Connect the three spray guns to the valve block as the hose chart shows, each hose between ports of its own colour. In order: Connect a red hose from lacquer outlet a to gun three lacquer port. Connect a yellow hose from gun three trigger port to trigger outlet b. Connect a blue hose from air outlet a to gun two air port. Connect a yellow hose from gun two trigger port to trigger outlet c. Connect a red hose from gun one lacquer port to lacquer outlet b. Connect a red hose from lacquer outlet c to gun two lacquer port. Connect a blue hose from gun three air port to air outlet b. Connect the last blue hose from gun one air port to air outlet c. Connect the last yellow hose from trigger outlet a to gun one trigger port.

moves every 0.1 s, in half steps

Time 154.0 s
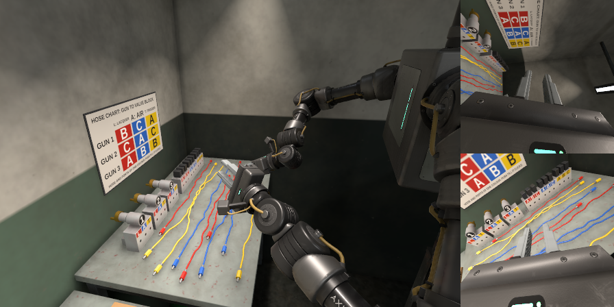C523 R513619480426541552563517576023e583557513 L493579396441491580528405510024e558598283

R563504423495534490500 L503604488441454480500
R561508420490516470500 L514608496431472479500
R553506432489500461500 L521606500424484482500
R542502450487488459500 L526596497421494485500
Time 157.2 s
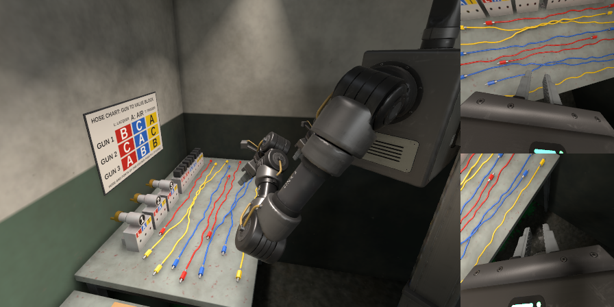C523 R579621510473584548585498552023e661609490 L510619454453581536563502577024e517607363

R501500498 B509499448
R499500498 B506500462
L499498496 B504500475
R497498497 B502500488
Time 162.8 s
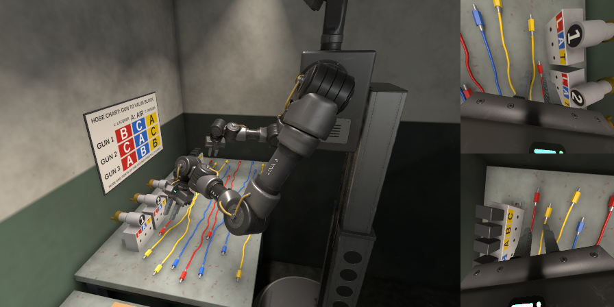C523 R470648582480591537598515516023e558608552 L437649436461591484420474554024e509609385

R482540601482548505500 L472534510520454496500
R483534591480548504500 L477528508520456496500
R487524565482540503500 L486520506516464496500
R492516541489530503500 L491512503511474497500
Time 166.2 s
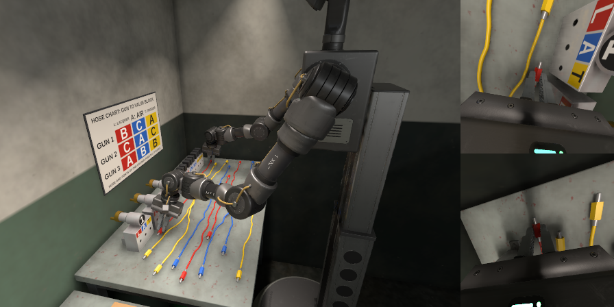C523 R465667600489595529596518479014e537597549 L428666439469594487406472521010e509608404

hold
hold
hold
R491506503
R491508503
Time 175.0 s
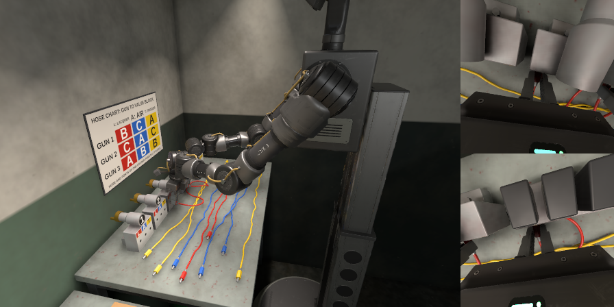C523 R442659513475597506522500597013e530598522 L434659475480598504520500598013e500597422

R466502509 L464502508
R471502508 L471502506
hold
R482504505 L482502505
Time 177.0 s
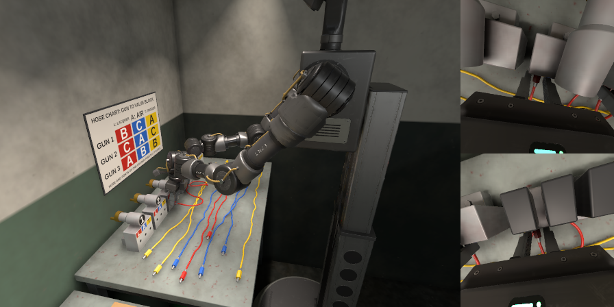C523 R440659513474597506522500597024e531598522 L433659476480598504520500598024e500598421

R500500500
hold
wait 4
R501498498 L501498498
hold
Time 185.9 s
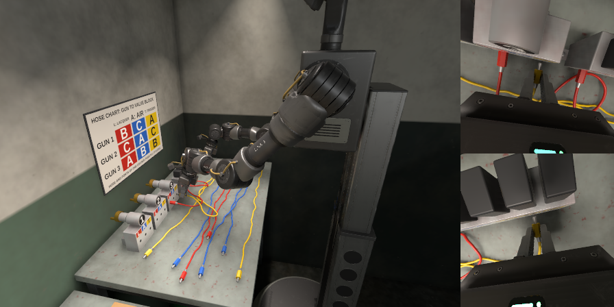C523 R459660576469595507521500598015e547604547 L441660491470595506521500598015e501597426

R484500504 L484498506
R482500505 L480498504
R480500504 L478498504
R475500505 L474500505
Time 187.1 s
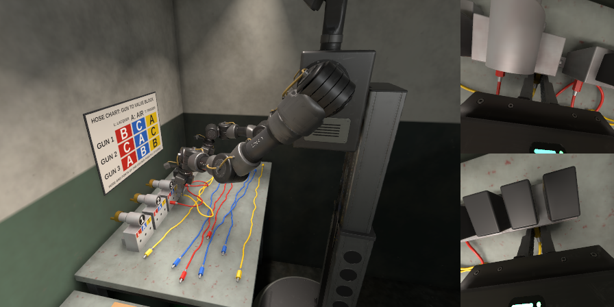C523 R455660577470595506521500598015e542601549 L436660492471595507522500598015e499593429

R505498497 L505500497
R504498499 L504500499500500500500
hold
hold
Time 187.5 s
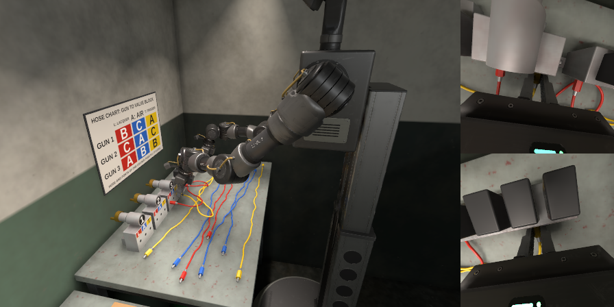C523 R455660577469595506521500598015e543601549 L436660492470595507521500598015e499594428

R501498498500500500510 L502500499500500500510
R498498499 L501500498
hold
hold
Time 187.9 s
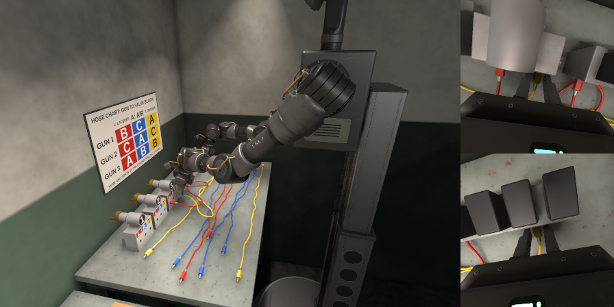C523 R455660577469595506521500598025e543601549 L437660492470595507522500598025e499594428

hold
hold
hold
hold
R502492499500506500500 L504480499500496500500
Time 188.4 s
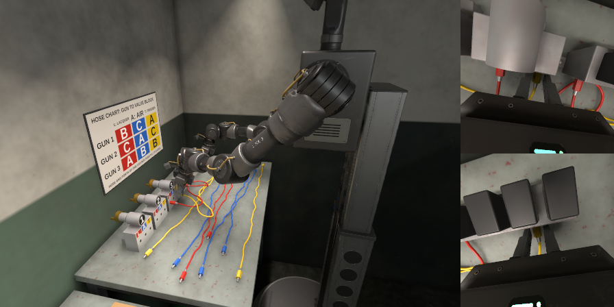C523 R455660577469595506521500598025e543601549 L437660492470595507521500598025e499594428

R505484497500514500500 L511460491500488500500
R509472497500532500500 L517456457500474500500
R515468498500548500500 L520468418500460500500
R530468498500556500500 L519482387500452500500
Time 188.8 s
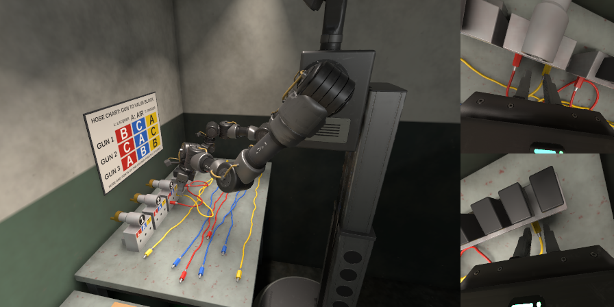C523 R456655577471595512541501591025e545603546 L440653484469595502505500600025e503600422

R546478499500556500500 L517496374500448500500
R560492501500556500500 L517504367498448499500
R567502505501558498500 L517502372498450499500
R571506507501558498500 L517504372498450499500
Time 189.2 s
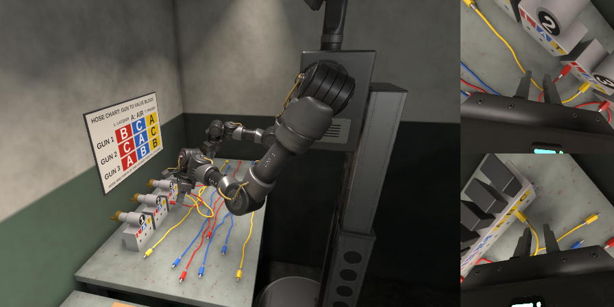C523 R468653577479595523574500567025e554609545 L443652458471595491470499595025e510608406

R570508504500556500500 L518506370498450499500
R570508504500556500500 L518508368500450500500
R568506503500556500500 L520508368500450500500
R562506504501556498500 L522508371498450499500e536514436
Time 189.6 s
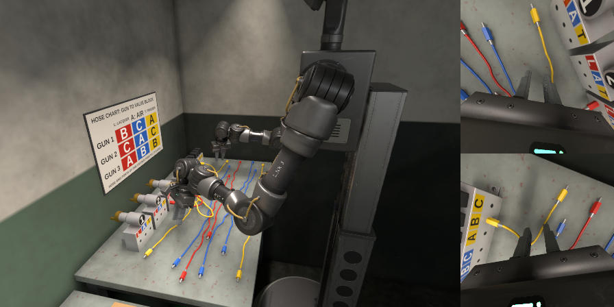C523 R482654578489595529595501532025e564611548 L447653431476595482438499579025e517613390

R555506504501556498500 L523508373498450499500
R545506503500556500500 L520508383498450499500
R537504503500556500500 L517508392498452499500
R527502502499546498500 L513506420498462499500
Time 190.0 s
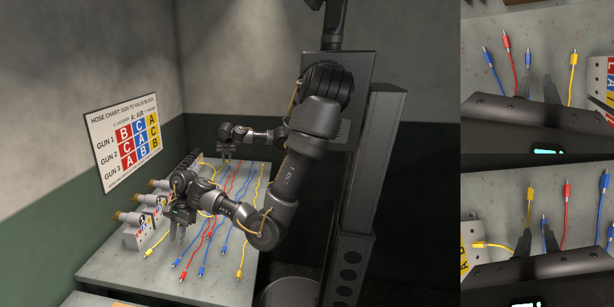C523 R492655578502595531600501492025e568611553 L451655407484595474415500552025e524614379

R516500503499534498500 L509504448500472500500
R508502500500518500500 L504502474500484500500
hold
hold
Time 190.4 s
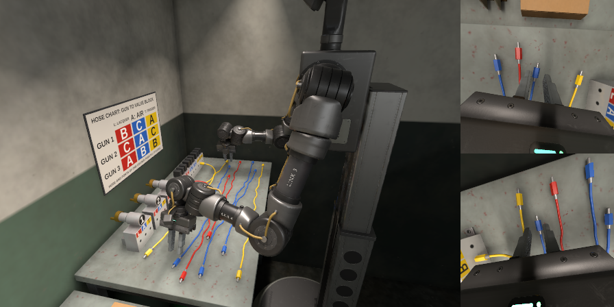C523 R494655579507595530597500476025e567610554 L452655400488595472409500540025e525614376

hold
hold
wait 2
R499500502
hold
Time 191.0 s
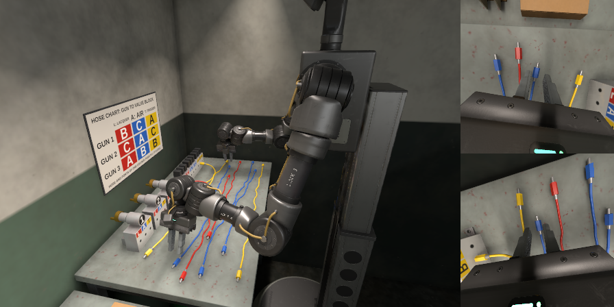C523 R494655579507595530597500477025e567610554 L452655400488595472409500541025e525614376

hold
hold
R500514500 L500516500
R499532502 L500532500
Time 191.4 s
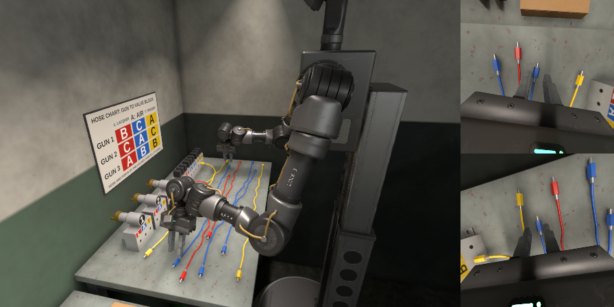C523 R494657579507595530597500477025e567610553 L452657400488595472409500541025e525614376

R501548502 L500548500500498500500
R501554502 L498554499
R502546501 L500548500
R501532498 L502532501
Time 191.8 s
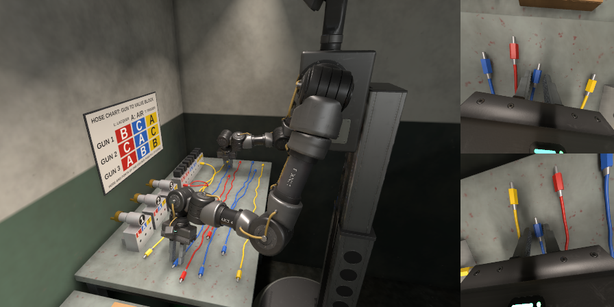C523 R494667579507595530597500477025e566611550 L452667400488595472408500540025e526614376

R501516498 L502514501
hold
hold
R500502500498500499476 L500504500500500500476
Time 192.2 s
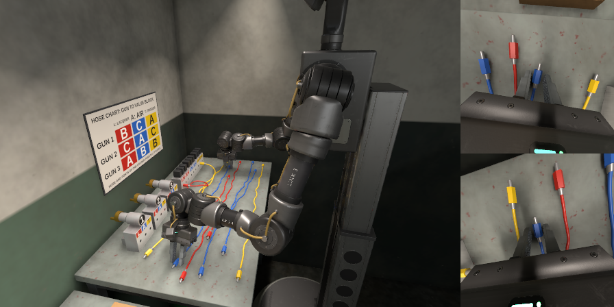C523 R494668579507595530597500477024e566612550 L452668400488595472408500540025e526615377

hold
R500502500500500500500
hold
hold
L496504501500500500500
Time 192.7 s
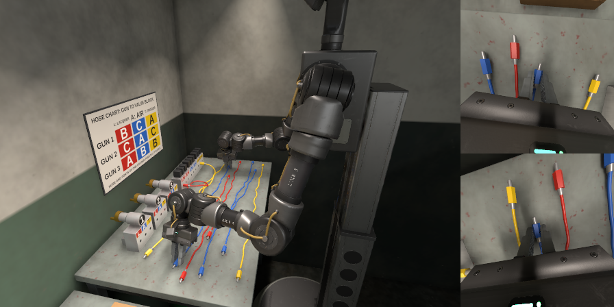C523 R494668579507595530597500477015e566612549 L452668400488595472408500540015e526615376

hold
hold
R497486497500492500500 L496488505500508500500
R492466491500480500500 L497468510500518500500
R486438485500460500500 L497440518500534500500
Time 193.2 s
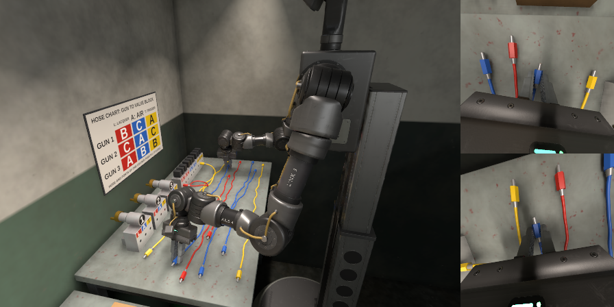C523 R494665579505595531599500483015e568612550 L451665401486595472411500545015e526615376

R480424475500442500500 L497424530500550500500
R462436453500434500500 L489436557500558500500
R440462430500432500500 L479460584500560500500
R423486416501430498500 L471484604501558498500
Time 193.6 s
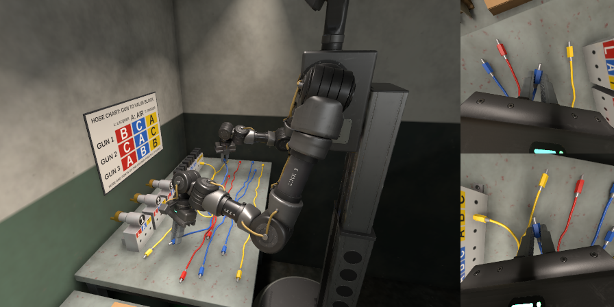C523 R486652569491595530596501527015e567612548 L450653412477595480434500576015e525615380

R419498415501430498500 L469496612501558498500
R419500413500432500500 L471500612502560501500
R423498415498432501500 L474500609502560501500
R425498415498432501500 L473500611502560501500
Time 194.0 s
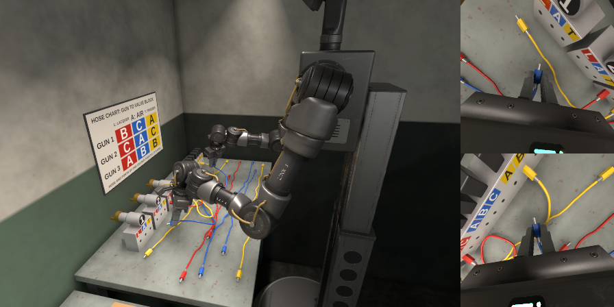C523 R471652554480595524576499565015e558612539 L444652432471595489466500594015e520614393

R424504419499432502500 L470504608502560501500
R427520445499432502500 L461520582502560501500
R435534472500436500500e452478486 L455536551500556500500
R455538491500456500500e462480503 L463540525500538500500
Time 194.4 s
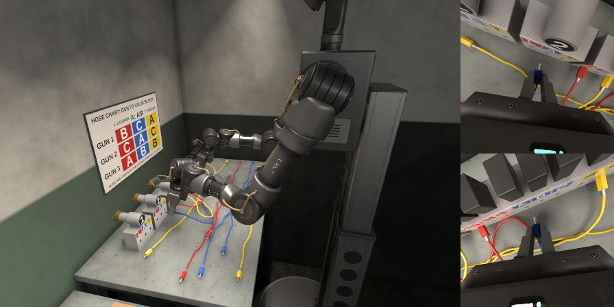C523 R455656540471595510531499595015e548609532 L436656452470595504514500599015e513610403

R473528498499478502500 L479530508502518501500e476488497
R491516503 L492516500
hold
hold
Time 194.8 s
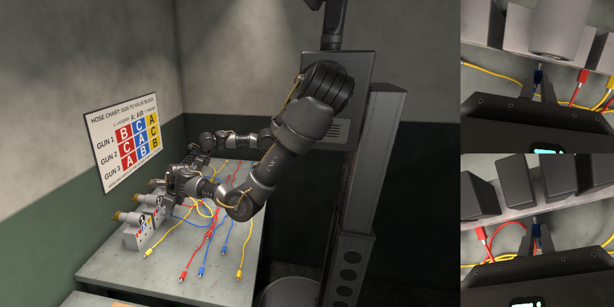C523 R451660540469595507522500598015e545607533 L433660453470595507522500598015e509608403

hold
hold
hold
R498500501 L496500501
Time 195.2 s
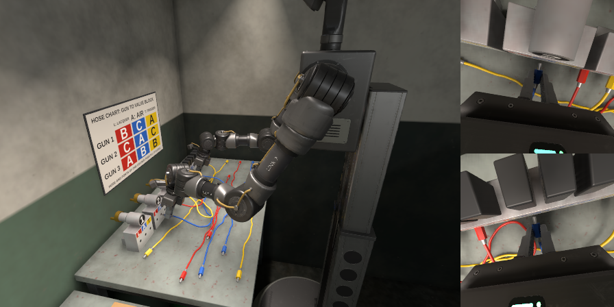C523 R451660540469595507522500598015e545607533 L433660453470595507521500598015e509608402

R491500502 L489498501
R484500504 L482498503
R480500504 L480500504
R477500506 L478500504
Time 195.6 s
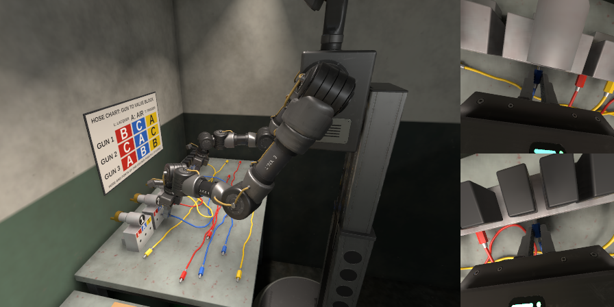C523 R449660540470595507522500598015e542605534 L430660454470595507522500598015e507607404

R473498507500500500500 L474500505
R471500508 L471500506
R466500509 L467502507
R469500507 L469502505
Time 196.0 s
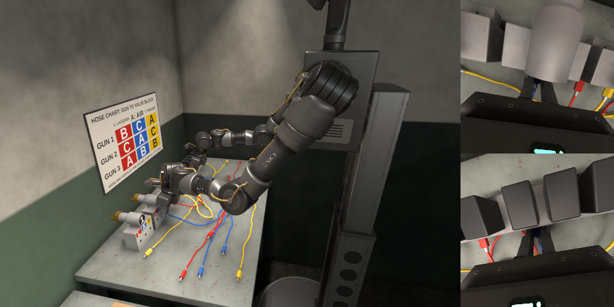C523 R447660541472596507521499598015e538602534 L428660454472596506522500598015e503604406

L475500505
R482500503 L485500502
R493500502 L494500498
R500500500 L501500498
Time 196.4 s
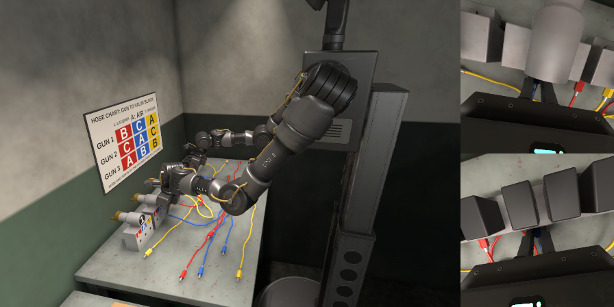C523 R447660541471595507521500598015e539603534 L428660454471596507522500598015e504605405

R504500499 L505500497
L505500497
R504498499
L504500499
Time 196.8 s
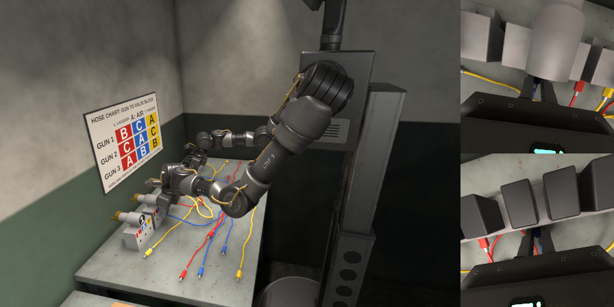C523 R447660541470595507522500598015e540604534 L428660454470595507522499598015e505606404

hold
R504498499500500500510 L505500497498500499510
R500498500 L502500499
R498498501 L501500498
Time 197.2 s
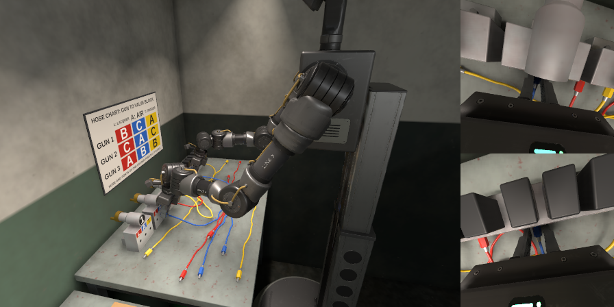C523 R447660541470595507521500598025e541604534 L428660454470595507522500598015e505606404

hold
hold
R498500499
hold
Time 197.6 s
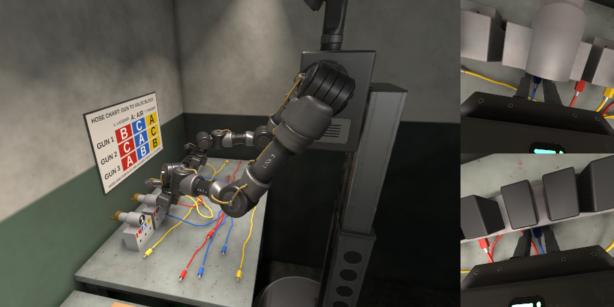C523 R447660541470595507521500598025e540604534 L428660454470595506521500598025e505606404

hold
hold
R504482499500508500500 L504488501502494501500
R512466503500518500500 L507476498504486501500
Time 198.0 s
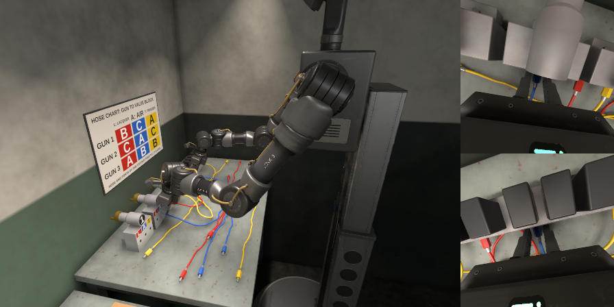C523 R447658541470595508525500597025e540604534 L428659454470595506519499598025e506606404

R531458524500538500500 L514464488504468499500
R549464552500558500500 L521460473506452500500
R561480576500570500500 L525468451508446500500
R566494593500572500500 L527486429509444498500
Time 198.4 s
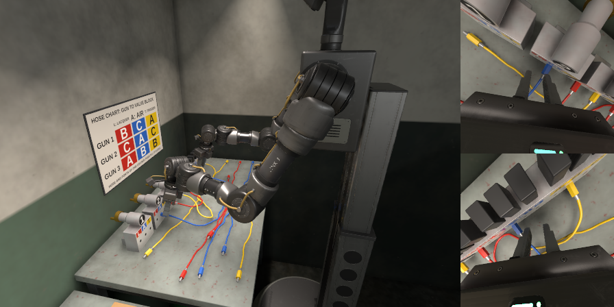C523 R457652553475595519562500578025e547607536 L433652447469595501486494599025e511609403

R567502597500572500500 L528498414509442498500
R567504597500570500500 L524504413508444500500
R569504598500570500500 L510508411508444500500
R571506596501572498500 L491508412509444498500
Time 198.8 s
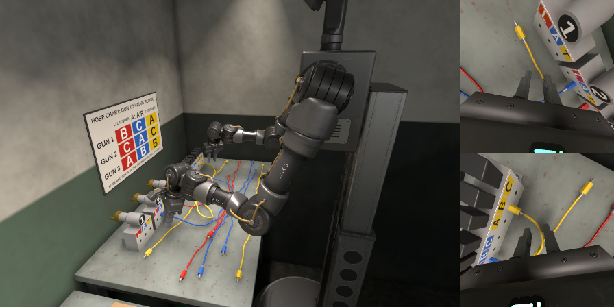C523 R471652573487595528593501538025e554609545 L436653429470595495448488584025e519613394

R571508596501572498500 L472508419509444498500
R570510594501570498500 L461510428506444500500
R566512588500572500500 L460510438506442500500
R557508575500570500500 L467508449508444500500
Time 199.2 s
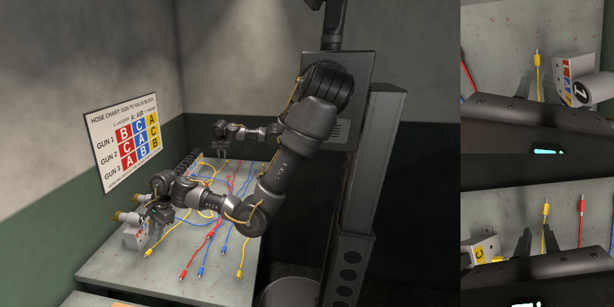C523 R485655592503595530599501487025e558607554 L429655414474596489418484556025e515612390

R542504554501556498500 L479506465506456500500
R530502534501540498500 L486502477504468501500
R514502517500522500500 L493500488502482501500
R505500506
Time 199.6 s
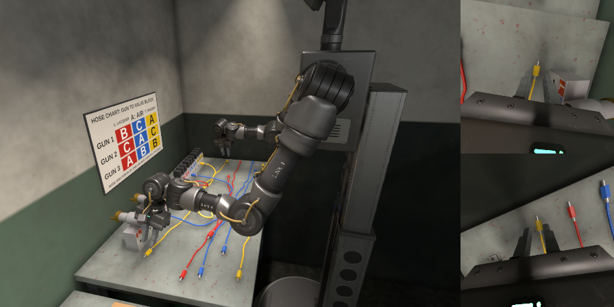C523 R490655598511595528593500463025e557605557 L426655410476596487409483538025e512610390

hold
hold
R502516501 L498514501
R501532502 L495532503500500500500
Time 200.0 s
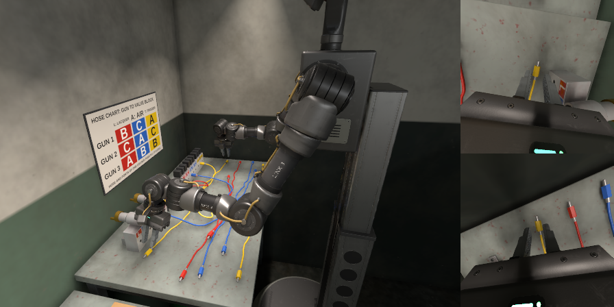C523 R491657598511595528593500463025e557605557 L426657410476596487409483538025e512610390

R501550502 L493548504
R499554502 L491552503500498500500
R500546500 L493544502
R500530500 L495530503
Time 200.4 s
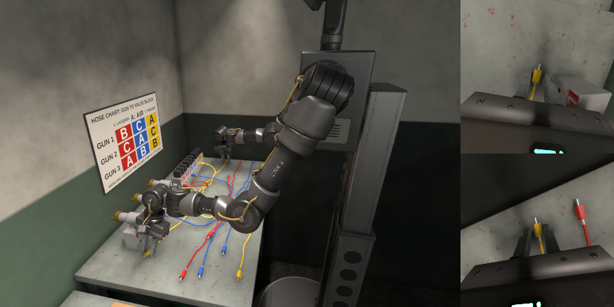C523 R491667598511595528593500463025e555606554 L424667411477596487409483537025e511610393

R500514500 L499514502
hold
hold
R500502500500500500476 L500506500500500500476
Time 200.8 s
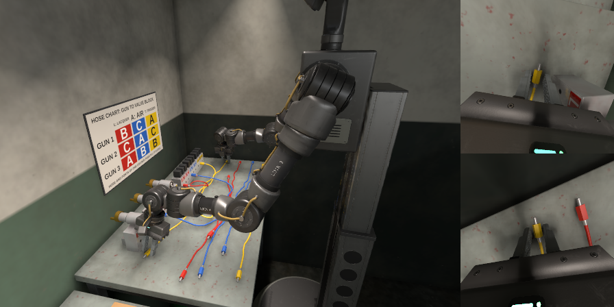C523 R491668598511595528593500463025e555606553 L424667411476596487409483537025e510609393

hold
hold
hold
hold
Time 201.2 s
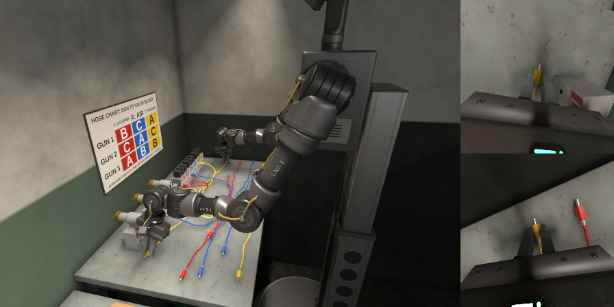C523 R491668598511595528593500463015e555606553 L425667411476596487409483537014e510610393

hold
hold
hold
R494492498502490501500 L505490504500508500500
R492480498500478500500 L512472508499518498500
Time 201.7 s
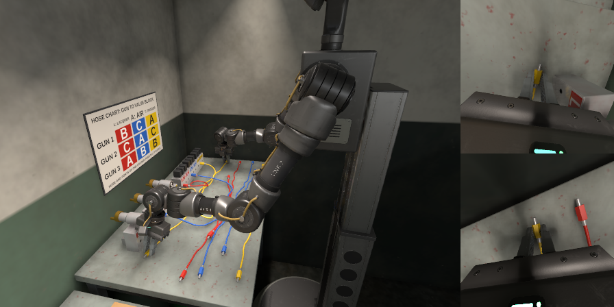C523 R491667598510595529594500465015e556606553 L425667411476596487409483539014e511610393

R491464495500456500500 L523446513497536497500
R492452491500438500500 L531430522495550496500
R484442485500428500500 L536438546493558496500
R473440479500426500500 L533456577493560496500
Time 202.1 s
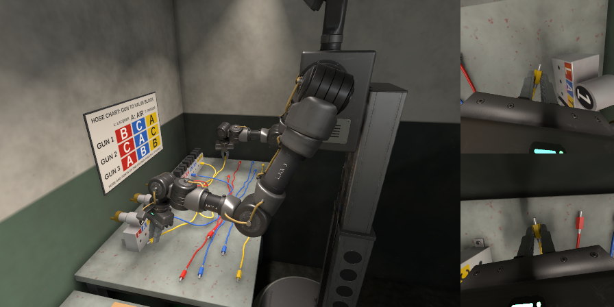C523 R488658596498595531600501504015e562609554 L430655416475596492426486566014e516612392

R453456469501424498500 L529478598491562495500
R439480461501424498500 L522494607493562496500
R429494458498426499500 L522500609493560496500
R428500456498426501500 L523500611493560496500
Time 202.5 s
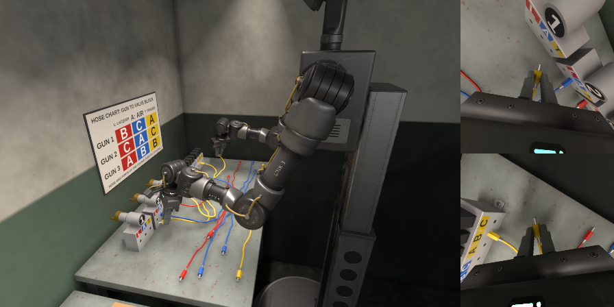C523 R477652589483595526583500555015e558609548 L436652438475597497461493592014e516612400

R434508464499426502500 L524500609493560496500
R439520474500424500500e457482496 L521504606495562494500
R448528491500424500500 L500518584495562494500
R462532501500430500500 L478534554495558496500e458470529
